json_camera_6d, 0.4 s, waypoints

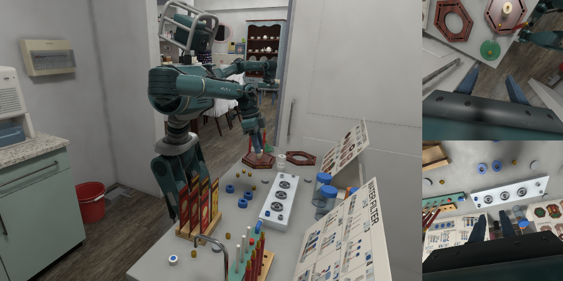R 177 28 911, 28 93 23, 42 -33 85, 30. L 321 -218 1436, -1 93 37, -98 -9 19, 60. Base. Camera 1436, 1 -93 -37
{"right": {"position": [0.177, 0.028, 0.911], "rotation": [-0.864, 0.146, 0.482, 0.416, -0.331, 0.847], "gripper": 0.030}, "left": {"position": [0.321, -0.218, 1.436], "rotation": [-0.208, 0.357, -0.911, -0.978, -0.088, 0.189], "gripper": 0.060}, "base": [0.000, 0.000, 0.000]}

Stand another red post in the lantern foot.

{"right": {"position": [0.160, 0.082, 0.774], "rotation": [-0.590, 0.064, 0.805, 0.778, -0.222, 0.588], "gripper": 0.030}, "left": {"position": [0.321, -0.218, 1.436], "rotation": [-0.208, 0.357, -0.911, -0.978, -0.087, 0.189], "gripper": 0.060}, "base": [0.000, 0.000, 0.000]}
